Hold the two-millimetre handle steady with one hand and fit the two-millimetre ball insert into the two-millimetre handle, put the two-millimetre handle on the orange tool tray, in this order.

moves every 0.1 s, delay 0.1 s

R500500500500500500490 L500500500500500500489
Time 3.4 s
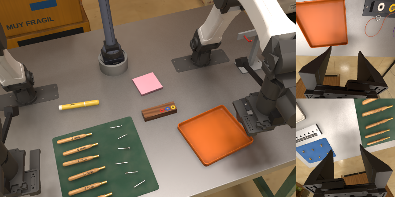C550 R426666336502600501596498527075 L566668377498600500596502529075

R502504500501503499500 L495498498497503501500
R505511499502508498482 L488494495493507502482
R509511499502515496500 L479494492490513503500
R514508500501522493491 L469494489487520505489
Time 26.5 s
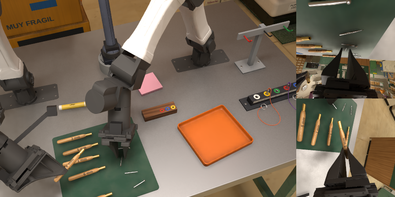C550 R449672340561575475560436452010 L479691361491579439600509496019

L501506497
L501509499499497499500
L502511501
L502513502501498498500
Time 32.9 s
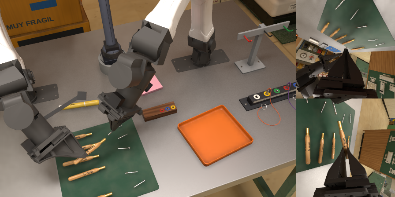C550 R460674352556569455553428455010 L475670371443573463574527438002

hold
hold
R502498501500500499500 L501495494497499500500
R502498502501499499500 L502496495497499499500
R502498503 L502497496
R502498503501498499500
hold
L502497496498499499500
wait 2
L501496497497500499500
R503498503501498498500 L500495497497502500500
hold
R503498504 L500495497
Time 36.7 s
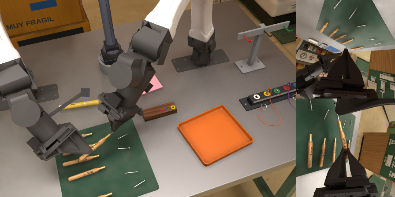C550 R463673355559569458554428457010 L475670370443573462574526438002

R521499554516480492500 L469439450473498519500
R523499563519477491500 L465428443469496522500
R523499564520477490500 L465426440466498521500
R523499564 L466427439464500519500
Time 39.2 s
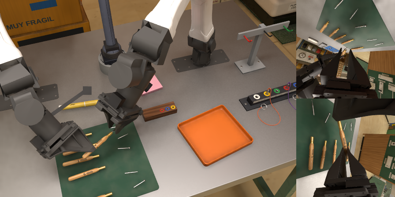C550 R464673356559569459555428457010 L475670371443573463575527439022

L500491499498501501500
L508487507
R501501501 L519481516498502501503
R510504504502501503500 L536476524499498501500
R523506509505501505500 L555474529499493501500
R542507515507501508500 L568478524501487500500
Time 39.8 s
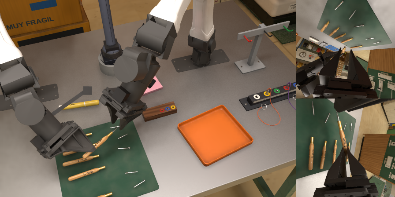C550 R465673356559570459555428458010 L480666373443572461575526439025

R559506518508501510500 L574485517502483500504
R568503518507502511500 L575491511503480499500
R570503518507504511500 L576493508503479499500
R569506518507505512500 L576493509503478499500
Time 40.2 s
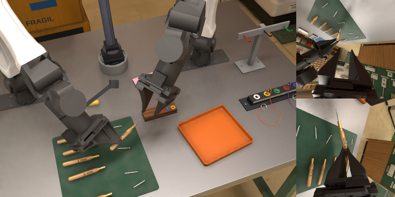C550 R487674365557576468563435458010 L504659375452571448586526456029

R567510519508506513500 L577490509502478500500
R566511521508505514500 L577491509502478500500
R564512522508505515500 L574493508503480501500
R563513522508504515500 L572496508503481501500
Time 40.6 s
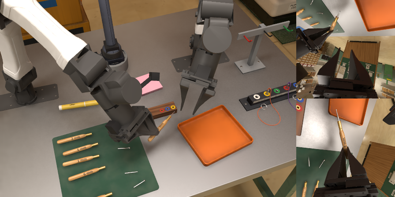C550 R508674370552581472568442456010 L525655373466570437594525477029

R560516522508504516500 L571498508504482501500
R553524521508503516500 L572496507503481501500
R543533520508503516500 L572494505503481501500
R527539517 L572490503502481501500
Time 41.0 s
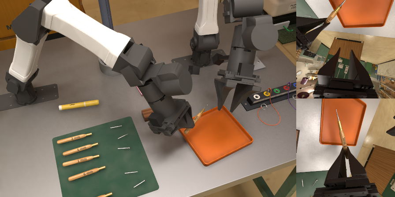C550 R531674376546585477572448453010 L549656374481572433597526501029

R514541513 L569488501501482501500
R504536510504503511500 L559491500501486502500
R502527506 L543495502501490502500
L525497501501495502500
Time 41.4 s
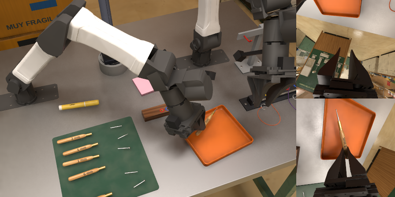C550 R537684380538591481576458450010 L572653375497572431594526523029

hold
R501507501500502503500
hold
hold
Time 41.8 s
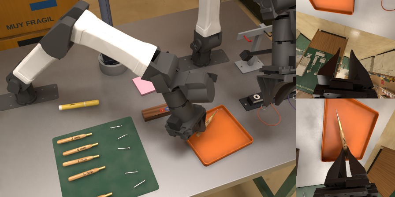C550 R538684380537591481576459450010 L575653375498572431593526525029

R500521502500501503500
R500533502
R501538502500501502500
R502539502
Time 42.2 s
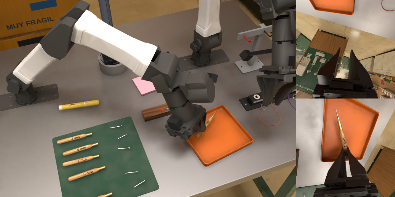C550 R538686380537591481576459450010 L575653375498572431593526525029

R503535502
R505527502
hold
R503522502
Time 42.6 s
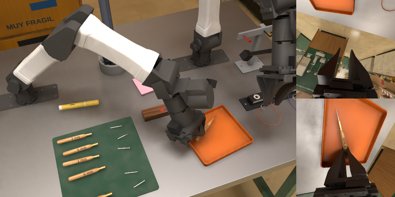C550 R538690381537591481576459449010 L575653375498572431593526525029

hold
R499522502
hold
hold
R500510502499501501510
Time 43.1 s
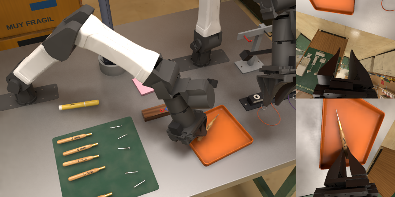C550 R539690380538590481575458450010 L575653375498572431593526525029

R501497502499501499508
R499483503499500499500
R496469504499500500505
R493455505
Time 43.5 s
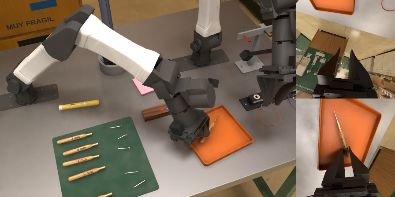C550 R540689380540589480574456450018 L575653375498572431593526525029

R487443506500500500504
R471437510501499500500
R455436512502498501500
R453444513
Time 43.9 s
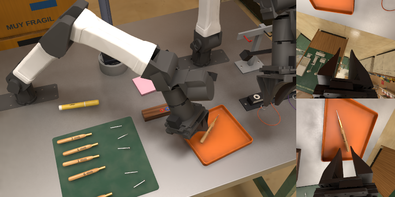C550 R536677381539590480575456450027 L575653375498572431593526525029

R456461512
R469481509
R479496506503498505500
hold
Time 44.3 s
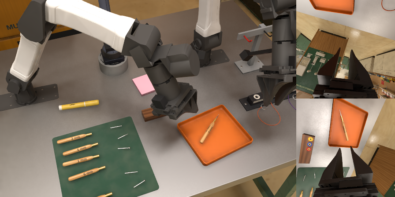C550 R528667383540589481574456450027 L575653375498572431593526525029

R487501504
hold
hold
hold
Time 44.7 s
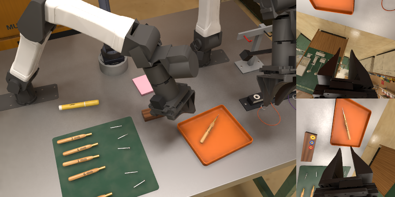C550 R527668383538590481576458450027 L575653375498572431593526525029

hold
hold
hold
hold
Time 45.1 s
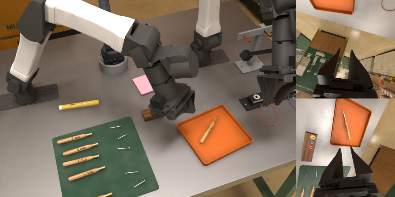C550 R527668383538590482576458450027 L575653375498572431593526525029

hold
hold
hold
hold
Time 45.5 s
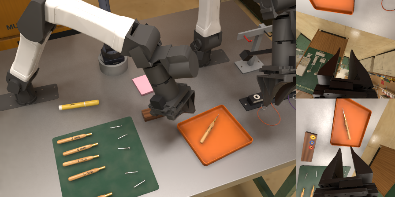C550 R527668383538590482576458450027 L575653375498572431593526525029

done
